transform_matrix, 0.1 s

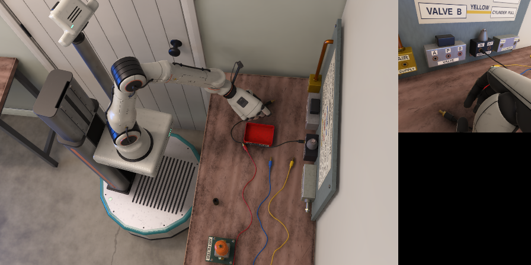R 570 316 34, 31 41 -86, 80 -60 0, 11, tips 24 44 154, 25 90 157, 9 62 105, -14 57 94, -30 55 85. Base. Camera 727 -517 1739, -21 34 -92, 95 29 -11
matrix: 0.514 0.799 0.313 0.570 0.686 -0.601 0.410 0.316 0.515 0.004 -0.857 0.034; gripper: 0.011; thumb: 0.024 0.044 0.154; index: 0.025 0.090 0.157; middle: 0.009 0.062 0.105; ring: -0.014 0.057 0.094; little: -0.030 0.055 0.085
base: 0.000 0.000 0.000

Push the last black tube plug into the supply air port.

matrix: 0.526 0.788 0.320 0.578 0.677 -0.615 0.403 0.325 0.514 0.005 -0.858 0.029; thumb: 0.024 0.043 0.154; index: 0.025 0.090 0.156; middle: 0.009 0.062 0.106; ring: -0.014 0.057 0.093; little: -0.030 0.055 0.084
